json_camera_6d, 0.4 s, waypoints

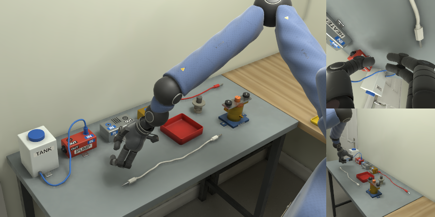R -168 161 1518, -56 54 63, 6 78 -62, 26, tips 0 -25 159, 15 24 160, -15 24 160. Base. Camera 1072, 6 -82 -56
{"arm": {"position": [-0.168, 0.161, 1.518], "rotation": [0.824, 0.310, 0.475, 0.062, 0.783, -0.619], "gripper": 0.026, "thumb": [0.000, -0.025, 0.159], "index": [0.015, 0.024, 0.160], "middle": [-0.015, 0.024, 0.160]}, "base": [0.000, 0.000, 0.000]}

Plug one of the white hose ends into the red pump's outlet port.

{"arm": {"position": [-0.116, 0.191, 1.491], "rotation": [0.843, -0.045, 0.537, 0.434, 0.647, -0.627], "gripper": 0.027, "thumb": [0.000, -0.026, 0.159], "index": [0.015, 0.024, 0.160], "middle": [-0.015, 0.024, 0.160]}, "base": [0.000, 0.000, 0.000]}
